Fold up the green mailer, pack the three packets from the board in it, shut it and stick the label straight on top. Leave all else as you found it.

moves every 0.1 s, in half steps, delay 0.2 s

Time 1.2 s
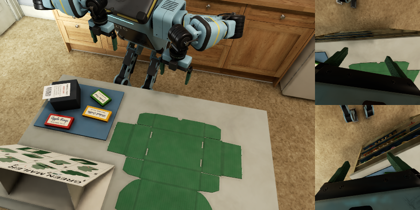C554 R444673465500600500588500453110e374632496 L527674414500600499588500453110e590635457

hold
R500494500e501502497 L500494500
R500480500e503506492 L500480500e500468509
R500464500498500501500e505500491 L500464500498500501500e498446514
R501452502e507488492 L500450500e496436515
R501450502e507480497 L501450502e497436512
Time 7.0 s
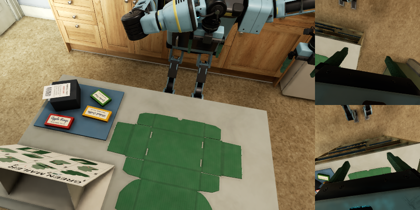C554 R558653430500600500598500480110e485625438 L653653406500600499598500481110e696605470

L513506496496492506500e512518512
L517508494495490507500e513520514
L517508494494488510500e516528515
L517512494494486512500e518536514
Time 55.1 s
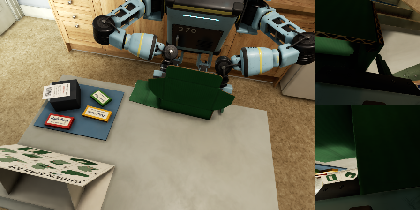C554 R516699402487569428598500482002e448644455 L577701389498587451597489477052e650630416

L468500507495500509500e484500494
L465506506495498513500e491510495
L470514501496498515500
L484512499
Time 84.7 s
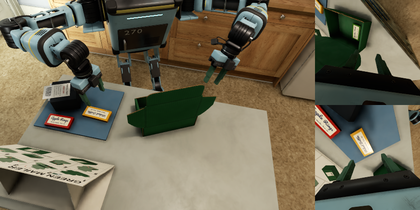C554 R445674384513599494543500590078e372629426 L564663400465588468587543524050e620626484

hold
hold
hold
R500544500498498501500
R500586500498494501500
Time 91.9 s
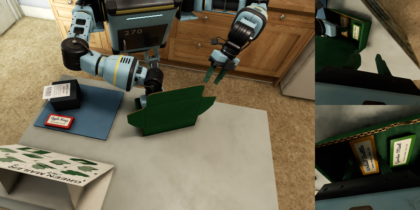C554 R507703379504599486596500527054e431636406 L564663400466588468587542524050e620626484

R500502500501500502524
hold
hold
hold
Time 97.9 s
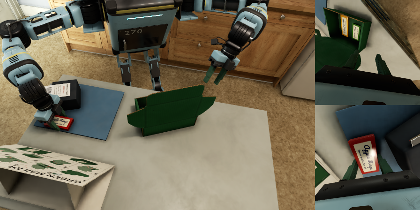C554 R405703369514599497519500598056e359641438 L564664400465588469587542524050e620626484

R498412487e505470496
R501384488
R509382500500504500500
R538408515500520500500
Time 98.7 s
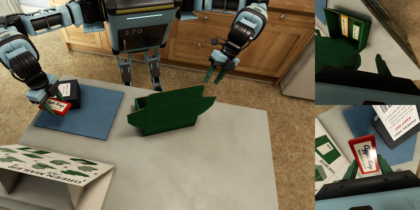C554 R414674371513599495535500593056e361633436 L564663400466588469587542524050e620626484

R623504534502554499500e556478451 L495484476479534499500
R625502528499552498500e570476446 L491478462469550500500
R625504524500552500500e581480443 L490476461467554500500
R622504510502548499500e596482442 L492476461466554499500
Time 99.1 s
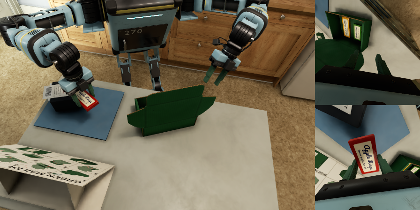C554 R441673379509599490570501571056e371628427 L564662398462586467590543510050e620627483

R624506489501542497500e610480447 L492474460464556500500
R625510477500536500500e619486451 L490478461466556499500
R625510477500530500500e623490460 L490478461466554499500
R626508490499522498500 L490474461464554500500
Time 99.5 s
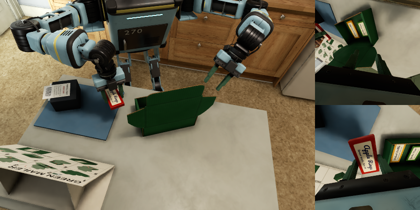C554 R469674381506599488591500542056e392623414 L562656389447577465583539461050e617631478

R625512506 L491478462466554499500
R624516518497502499500 L490474461466554499500
R622524518e614512500 L490476461466554499500
R601548511e597524504 L481488465470546499500
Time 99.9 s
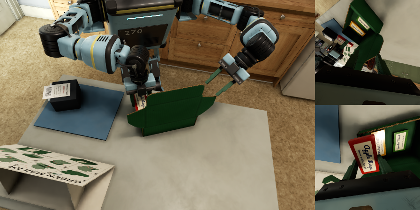C554 R496677380503599487596500527056e419623407 L559651380434569471559524423050e611635469

R565586502e565544502 L465510470479532499500
R533598495e533550500 L450534475488516499500
R511584495e514544497 L439548480496506500500
R500554496 L450542489
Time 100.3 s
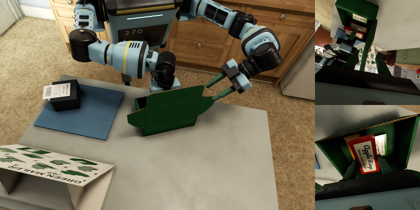C554 R517685383503599487596501526056e441629408 L556648373426565480531506405050e599636457

R499522498 L476520496
R497504499
L502500499
hold
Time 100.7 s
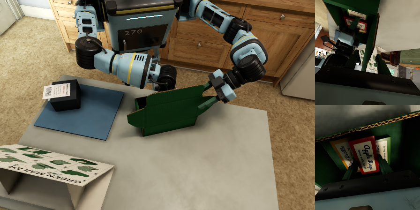C554 R520700382504599486596500527056e443635407 L545657370425564482526503403050e596640454

R498502501503500501516 L500500500500500500460
L500500500500500500460
L500500500500500500460
L500500500500500500472
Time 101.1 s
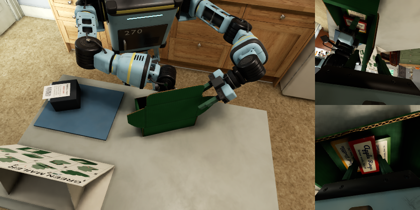C554 R520700382504599486596500527056e442635407 L545657370425564482526503404049e596640454

hold
hold
hold
hold
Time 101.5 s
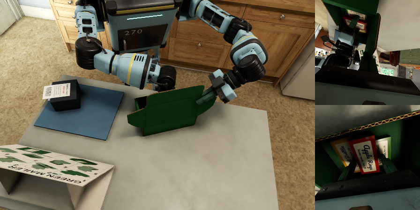C554 R520701382504599487596500527072e442635407 L545657370425564482526503404003e596640454

R500496500
R500486500
R499462503
R497428508
R498400510496500500500e490440507
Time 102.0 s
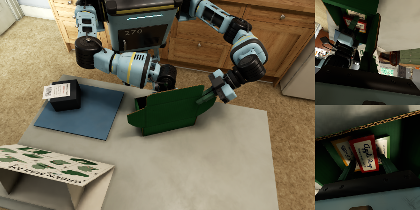C554 R520699382504599487596500527072e442635407 L545657370425564482526503404002e596640454

R500384504490500498500e492430511
R503376496484500494500e490432512
R504374489479500494500e490436516
R504376480477500493500e493432521
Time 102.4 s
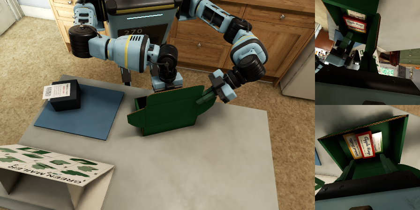C554 R519676383505598481596500527072e440623409 L545657370425564482526503404002e596640454

R507378474472500493500e498438523
R508378467467500492500e498444523
R511380463466500490500e501448524
R516404441471500492500e517466521 L499500503497500499500
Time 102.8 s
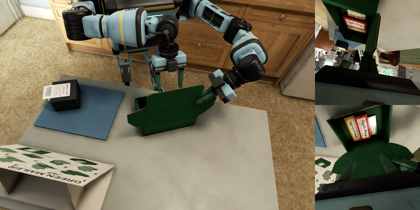C554 R521648378510592462596500527072e439609413 L545657370425564482526503404002e596640454

R526442407479500494500e544496512 L499500507492500497500
R522490418488500497500e538514501 L499500507
R508530471492500497500e503512492 L499500503497500499500
R494542516487502495500e465506488
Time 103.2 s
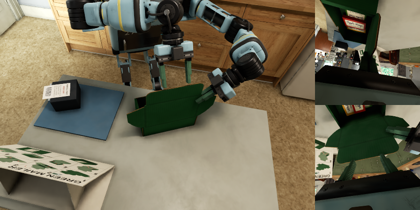C554 R525630363515583446596500527072e443602417 L545657371426564479527499404002e598640455

R485530538475502494500
R487528542470500492500
R490532538469500491500
R490540538471500492500
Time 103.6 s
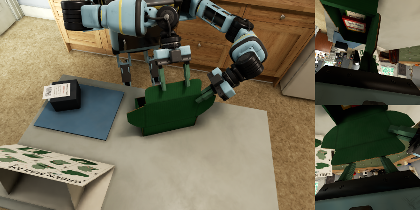C554 R524635366517576437597500526072e439603416 L545657371426564478527498404002e599641456

R490550538477500493500
R492562529482500495500e497514493
R495576513485500496500e508524489
R502580490485500496500e517536485
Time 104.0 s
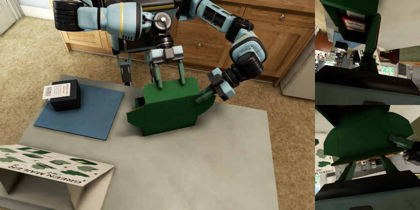C554 R522642374522558422596500527072e432602415 L545657371426564478526498404002e599641456

R510574466485502496500e518544482
R510556462488502497500e515538486
R506532479495500498500
R502522490
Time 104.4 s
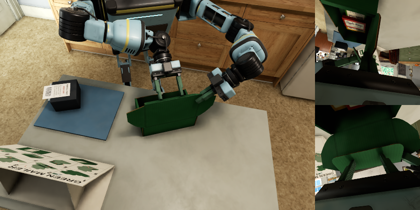C554 R523657372524545414596500526071e435609412 L545657371426564478527498404002e599641456

hold
R496506506506500504500
R490486534513500505500
R486456549521500506500e483460515
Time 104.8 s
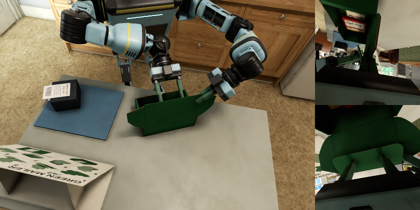C554 R523658371524543413596499527071e436611411 L545657371427564478527498404002e599640456

R487428546524500508500e482448522
R491434536521500506500e485460519
R494470516e493484508
R498496501503500501500e499494503
